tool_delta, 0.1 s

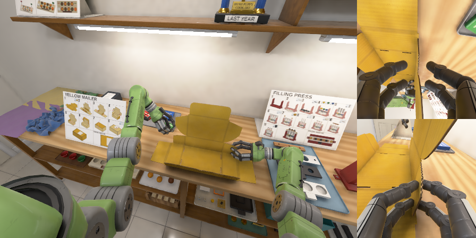R 304 632 446, -88 33 35, 32 -14 94, 0, tips 19 -2 144, 18 12 146, -18 4 144, -18 -11 147. L -48 552 537, 59 78 -19, 21 7 97, 30, tips 18 23 146, 18 -23 147, -18 -23 147, -18 23 147. Base. Camera 675, 0 67 75, 100 0 0

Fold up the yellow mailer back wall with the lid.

R500499500500500499500t500503499i501487495m500486492r500517492 L500503500500501502501i500500500m500500500r500500501 B500500500
